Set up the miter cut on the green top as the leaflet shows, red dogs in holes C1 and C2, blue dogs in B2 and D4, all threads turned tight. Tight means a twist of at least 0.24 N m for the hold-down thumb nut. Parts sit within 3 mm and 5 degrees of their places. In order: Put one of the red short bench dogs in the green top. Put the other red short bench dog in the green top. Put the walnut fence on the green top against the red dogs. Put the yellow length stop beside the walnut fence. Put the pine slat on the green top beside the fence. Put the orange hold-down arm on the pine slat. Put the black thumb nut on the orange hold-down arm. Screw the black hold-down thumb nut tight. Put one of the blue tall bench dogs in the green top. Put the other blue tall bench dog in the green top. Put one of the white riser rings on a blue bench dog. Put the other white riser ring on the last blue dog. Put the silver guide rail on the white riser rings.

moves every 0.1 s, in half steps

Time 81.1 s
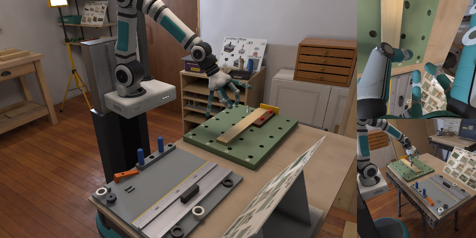C528 R554620511549584474505468405033t500476644i610464631m514520645r485521645l391464633e447512568

R420496424511554476500
R417498424515556481500t500497501
R415498427518556484500
R412498430520558485500
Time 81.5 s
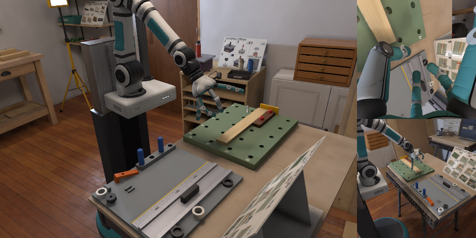C528 R535619493549577460456482412043t500470647i612464629m517524646r483524647l389464631e440511571

R411498435520558485500
R409498438518558484500
R406500441518558484500
R406500445517556482500
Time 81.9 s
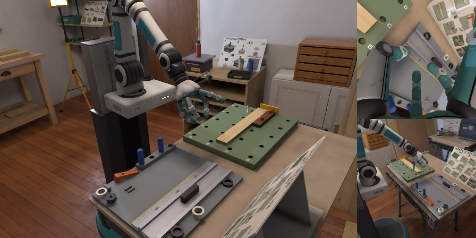C528 R518619481541578453425500434043t500470647i613464629m518524646r483524647l389464631e437511573

R405500450515558481500
R401498454515558481500
R397500456515558481500
R393500458514558483500
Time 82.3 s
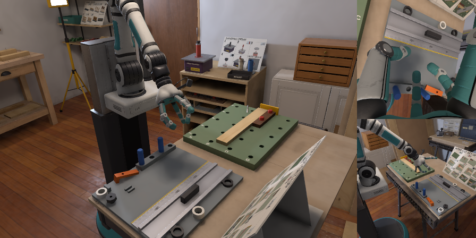C528 R497619471532578447406519472043t500470647i613464629m518524646r483524647l389464631e436511576

R391500460515558484500
R395500462522556489500
R398504465529554495500
R402512466534552502500
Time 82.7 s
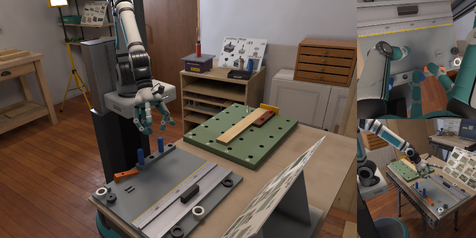C528 R475620463518583448406530516043t500470647i613464629m518524646r483524647l389464631e437511575

R407520467539550506500
R411530467541548507500
R415544468542548508500
R426564474541546507500
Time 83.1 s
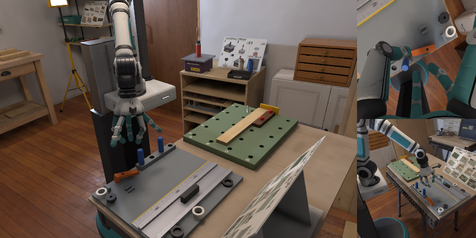C528 R452627456499597474422515561043t500470647i613464629m518524646r483524647l389464631e440513557

R439578477535542505500
R460580486523534503500
R479572494512526504500
R493554499505516504500
